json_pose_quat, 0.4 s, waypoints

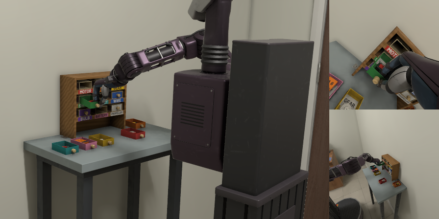R 579 -128 982, 25 -1 -97, 97 -5 25, 0, tips 12 34 104, 21 44 106, 5 43 104, -8 35 47, -18 35 43. Base. Camera -572 975 1297, 61 -77 -20, -78 -63 5
{"arm": {"position": [0.579, -0.128, 0.982], "rotation": [0.091, 0.721, 0.681, 0.086], "gripper": 0.000, "thumb": [0.012, 0.034, 0.104], "index": [0.021, 0.044, 0.106], "middle": [0.005, 0.043, 0.104], "ring": [-0.008, 0.035, 0.047], "little": [-0.018, 0.035, 0.043]}, "base": [0.000, 0.000, 0.000]}

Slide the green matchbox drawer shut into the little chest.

{"arm": {"position": [0.588, -0.132, 0.989], "rotation": [0.067, 0.710, 0.697, 0.066], "thumb": [0.014, 0.048, 0.099], "index": [0.018, 0.036, 0.102], "middle": [0.005, 0.038, 0.102], "ring": [-0.008, 0.035, 0.048]}}
